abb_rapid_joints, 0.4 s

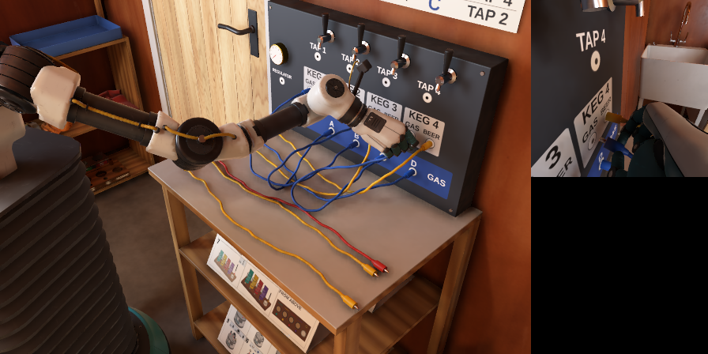R joints 38 50 49 -8 -61 107, 466 -806 144, 49 -34 -80, -42 -90 13, 2, tips 18 34 106, 19 57 108, 7 45 62, -10 43 55, -22 42 50. Torso joints 296. Base. Camera -521 -944 754, 73 37 -58, 42 -91 -4
MoveAbsJ [37.5,49.7,49.2,-7.5,-60.8,107.2], vmax, fine, tool0;
g_MoveTo 2.0;
Set_thumb [17.8,34.1,106.0];
Set_index [18.7,57.2,108.4];
Set_middle [7.0,45.0,61.9];
Set_ring [-10.3,43.4,55.1];
Set_little [-22.2,41.6,50.4];
Set_torso [295.8];
Set_base [0.0,0.0,0.0];

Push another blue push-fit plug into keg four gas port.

MoveAbsJ [37.2,49.7,49.9,-7.3,-61.2,107.3], vmax, fine, tool0;
g_MoveTo 0.0;
Set_thumb [18.5,41.3,102.7];
Set_index [20.5,48.6,103.1];
Set_middle [6.0,45.0,62.9];
Set_ring [-10.4,43.7,54.7];
Set_little [-21.9,41.6,50.4];
Set_base [0.0,0.1,0.0];
